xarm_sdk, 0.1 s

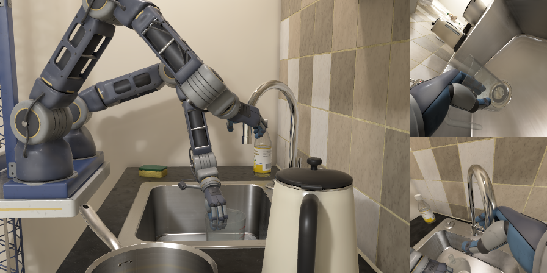R 727 -191 411, 0 77 -63, 100 0 0, 50, tips 13 8 105, 18 71 105, 3 71 105, -10 71 102. L 662 -54 95, 5 -22 -97, -25 94 -22, 16, tips 13 -24 105, 18 -51 105, 4 -54 105, -10 -51 102. Camera 591 -1187 546, 4 99 -16, 100 -4 0
right.set_servo_cartesian([727.0, -191.1, 410.6, -179.9, -50.6, 89.8])
right.set_gripper_position(530)
right.move_thumb(12.7, 7.9, 104.6)
right.move_index(17.7, 70.7, 105.5)
right.move_middle(3.4, 70.9, 105.4)
right.move_ring(-10.4, 71.3, 102.3)
left.set_servo_cartesian([661.7, -53.9, 94.8, -167.1, -0.4, -165.0])
left.set_gripper_position(166)
left.move_thumb(13.1, -23.9, 104.6)
left.move_index(17.6, -50.9, 105.5)
left.move_middle(3.6, -53.7, 104.8)
left.move_ring(-10.4, -51.3, 102.3)

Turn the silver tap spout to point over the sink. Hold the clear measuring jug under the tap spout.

right.set_servo_cartesian([707.4, -158.6, 410.6, -179.7, -50.5, 89.8])
right.set_gripper_position(534)
right.move_thumb(12.8, 7.6, 104.6)
right.move_index(17.6, 70.8, 105.5)
right.move_middle(3.4, 70.4, 105.3)
right.move_ring(-10.5, 71.1, 102.3)
left.set_servo_cartesian([661.9, -53.9, 95.3, -167.1, -0.3, -164.9])
left.set_gripper_position(80)
left.move_thumb(12.1, -28.9, 104.6)
left.move_index(17.6, -44.9, 105.5)
left.move_middle(3.6, -49.7, 104.9)
left.move_ring(-10.4, -46.3, 102.3)
